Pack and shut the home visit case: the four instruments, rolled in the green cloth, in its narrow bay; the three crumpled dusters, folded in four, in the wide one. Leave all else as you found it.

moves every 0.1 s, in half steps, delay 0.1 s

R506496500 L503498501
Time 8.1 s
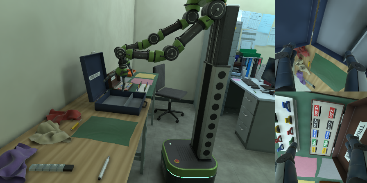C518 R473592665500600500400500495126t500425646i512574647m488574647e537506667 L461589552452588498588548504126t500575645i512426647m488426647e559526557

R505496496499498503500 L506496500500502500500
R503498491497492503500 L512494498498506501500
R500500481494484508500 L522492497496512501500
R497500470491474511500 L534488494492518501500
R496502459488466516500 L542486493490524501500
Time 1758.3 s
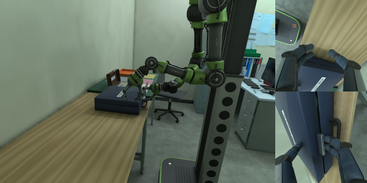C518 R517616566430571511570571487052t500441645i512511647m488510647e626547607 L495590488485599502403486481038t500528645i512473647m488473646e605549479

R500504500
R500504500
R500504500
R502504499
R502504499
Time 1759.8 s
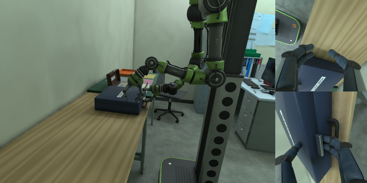C518 R518618566430570511569571487054t500439645i512511647m488510647e624548606 L496590488485599502403486481038t500528645i512473647m488473646e605549479

R500500500500500500500t500513502
R500500500499500498500t500514502
Rt500515501
hold
Rt500512500
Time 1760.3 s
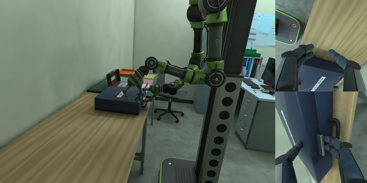C518 R517618566429570511568572487051t500443646i512511647m488510647e624548606 L495590488485599502403486481038t500528645i512473647m488473646e605549479

Rt500510500
Rt500508500
R504504501t500507501
R504502501t500506502
R504500501t500505502
R506498500t500504502
R510498499t500504502
R515498500
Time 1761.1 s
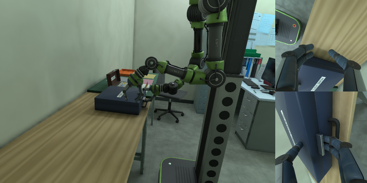C518 R518618566430570511569571487052t500442646i512511647m488510647e625548607 L495590488485599502403486481038t500528645i512473647m488473646e605549479

R516498499t500503500
R518500498t500503499
R520498498t500501498
R520494498t500499497
R522490497
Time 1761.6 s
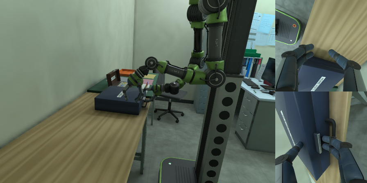C518 R521617566430570511569571487051t500443645i512511647m488510647e625547609 L495590488485599502403486481038t500528645i512473647m488473646e605549479

R522484495t500498499
R522482497t500499501
R522480497
R518482498
R516486497
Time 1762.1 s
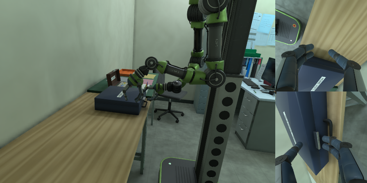C518 R525614565430571511569571487052t500441645i512511647m488510647e626546613 L495590488485599502403486481038t500528645i512473647m488473646e605549479

Rt500500501
hold
hold
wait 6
R502496499499500498500t500515500i500532500m500528501
R506490500500500494500t500507500i500534501m500538501
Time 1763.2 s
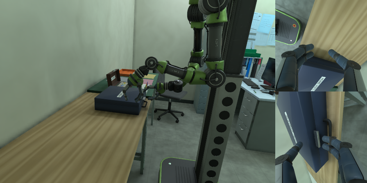C518 R526613565430571511569571487052t500441646i512511647m488510647e626545614 L495590488485599502403486481038t500528645i512473647m488473646e605549479

R513480502499498490500t500496499i500544499m500540501
R520470502500498485500t500481499i500536498m500539498
R526460502498498482500t500479500i500527499m500528499
R530454503497498478500i500516500m500519499
R531450505497498476500t500491500i500511499m500513499
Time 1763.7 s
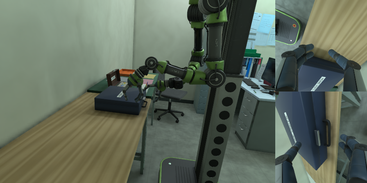C518 R529608565437577510575564487118t500431646i512566647m488565648e630543619 L495590488485599502403486481038t500528645i512473647m488473646e605549479

R530448507497500476500m500507499
R525448511497502476500
R520448517497506476500
R512450524496508474500i500501500
R505450530494512475500
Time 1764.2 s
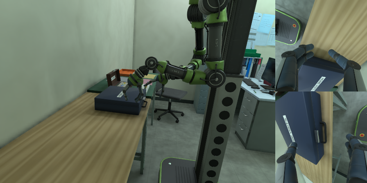C518 R534599567449586509584552485126t500424646i512573646m488574647e635541621 L495590488485599502403486481038t500528645i512473647m488473646e605549479

R500450534494514475500
R498450534494516475500
R496450535494516475500
R497452537494516475500
R496456535495514477500
